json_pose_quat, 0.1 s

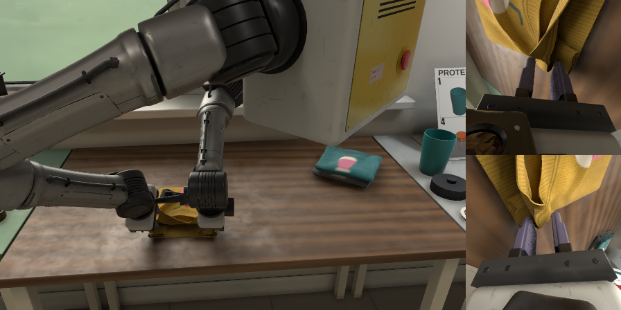R 216 86 43, 35 -46 -82, 50 -64 58, 26. L 333 184 42, 38 -48 -79, -49 62 -61, 26. Base. Camera -287 610 584, 58 -68 -46, -76 -64 -1
{"right": {"position": [0.216, 0.086, 0.043], "rotation": [0.286, 0.901, 0.310, 0.097], "gripper": 0.026}, "left": {"position": [0.333, 0.184, 0.042], "rotation": [0.106, -0.309, 0.895, -0.304], "gripper": 0.026}, "base": [0.000, 0.000, 0.000]}

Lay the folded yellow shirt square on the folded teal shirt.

{"right": {"position": [0.209, 0.095, 0.056], "rotation": [0.265, 0.908, 0.312, 0.091]}, "left": {"position": [0.326, 0.194, 0.055], "rotation": [0.099, -0.311, 0.901, -0.287]}}
